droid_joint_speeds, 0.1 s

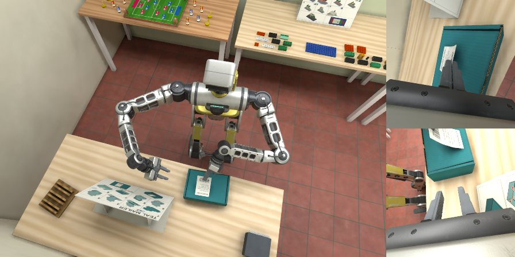R joints 88 63 -88 92 -55 71 -66, 469 -220 940, 2 64 -76, 100 -3 0, 30. L joints 69 27 -78 122 -144 78 -8, 451 -15 918, 61 -35 -70, -75 1 -66, 0. Torso joints 352. Base. Camera 767 -1 2188, -42 -9 -90, -15 99 -2

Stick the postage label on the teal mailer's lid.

[0.00, 0.00, 0.00, 0.00, 0.00, 0.00, 0.00, 0.72, -0.20, 0.02, -0.16, 0.05, -0.30, -0.07, 0.10, 1.00, 0.000, 0.000, 0.000, 0.00]
